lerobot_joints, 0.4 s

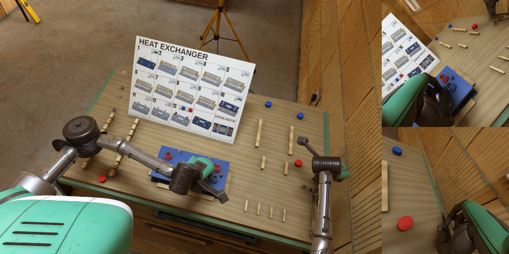R joints 87 46 -72 61 52 -68 47, 697 -410 39, 0 -1 -100, 86 -50 0, 7, tips 17 31 107, 18 61 109, 6 45 63, -10 43 56, -22 42 50. L joints 91 13 -79 109 49 -101 87, 450 -81 86, -1 -1 -100, -100 1 1, 8, tips 18 -31 107, 18 -62 108, 6 -46 63, -10 -43 56, -22 -42 51. Torso joints 218. Base. Camera 83 -211 907, 53 27 -81, 49 -87 4
{"right_j1.pos": 87.2, "right_j2.pos": 46.4, "right_j3.pos": -72.4, "right_j4.pos": 60.7, "right_j5.pos": 51.9, "right_j6.pos": -67.5, "right_j7.pos": 47.3, "right_grip.pos": 7, "right_thumb_x.pos": 17.4, "right_thumb_y.pos": 30.7, "right_thumb_z.pos": 107.0, "right_index_x.pos": 17.8, "right_index_y.pos": 61.3, "right_index_z.pos": 108.6, "right_middle_x.pos": 6.3, "right_middle_y.pos": 44.6, "right_middle_z.pos": 62.8, "right_ring_x.pos": -10.0, "right_ring_y.pos": 43.0, "right_ring_z.pos": 55.8, "right_little_x.pos": -21.9, "right_little_y.pos": 42.0, "right_little_z.pos": 50.5, "left_j1.pos": 91.2, "left_j2.pos": 13.2, "left_j3.pos": -78.9, "left_j4.pos": 108.8, "left_j5.pos": 48.7, "left_j6.pos": -101.1, "left_j7.pos": 86.7, "left_grip.pos": 8, "left_thumb_x.pos": 17.8, "left_thumb_y.pos": -30.7, "left_thumb_z.pos": 106.7, "left_index_x.pos": 17.8, "left_index_y.pos": -61.5, "left_index_z.pos": 108.3, "left_middle_x.pos": 6.4, "left_middle_y.pos": -45.5, "left_middle_z.pos": 62.6, "left_ring_x.pos": -9.9, "left_ring_y.pos": -43.4, "left_ring_z.pos": 55.6, "left_little_x.pos": -22.1, "left_little_y.pos": -42.0, "left_little_z.pos": 50.9, "t1.pos": 218.3, "forward.pos": 0.0, "left.pos": 0.0, "turn_left.pos": 0.0}

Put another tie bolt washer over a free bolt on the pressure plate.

{"right_j1.pos": 87.2, "right_j2.pos": 46.4, "right_j3.pos": -72.4, "right_j4.pos": 60.7, "right_j5.pos": 51.9, "right_j6.pos": -67.5, "right_j7.pos": 47.3, "right_grip.pos": 0, "right_thumb_x.pos": 17.9, "right_thumb_y.pos": 36.0, "right_thumb_z.pos": 103.6, "right_index_x.pos": 19.1, "right_index_y.pos": 54.2, "right_index_z.pos": 104.9, "right_middle_x.pos": 6.3, "right_middle_y.pos": 44.6, "right_middle_z.pos": 62.7, "right_ring_x.pos": -10.3, "right_ring_y.pos": 42.4, "right_ring_z.pos": 56.0, "right_little_x.pos": -21.4, "right_little_y.pos": 41.6, "right_little_z.pos": 50.7, "left_j1.pos": 90.8, "left_j2.pos": 13.2, "left_j3.pos": -79.3, "left_j4.pos": 108.8, "left_j5.pos": 48.2, "left_j6.pos": -100.7, "left_j7.pos": 86.8, "left_grip.pos": 0, "left_thumb_x.pos": 17.4, "left_thumb_y.pos": -35.4, "left_thumb_z.pos": 104.0, "left_index_x.pos": 19.0, "left_index_y.pos": -54.9, "left_index_z.pos": 105.0, "left_middle_x.pos": 6.4, "left_middle_y.pos": -45.6, "left_middle_z.pos": 62.6, "left_ring_x.pos": -10.1, "left_ring_y.pos": -42.7, "left_ring_z.pos": 55.8, "left_little_x.pos": -21.8, "left_little_y.pos": -42.1, "left_little_z.pos": 51.0, "t1.pos": 218.3, "forward.pos": 0.0, "left.pos": 0.2, "turn_left.pos": 0.0}
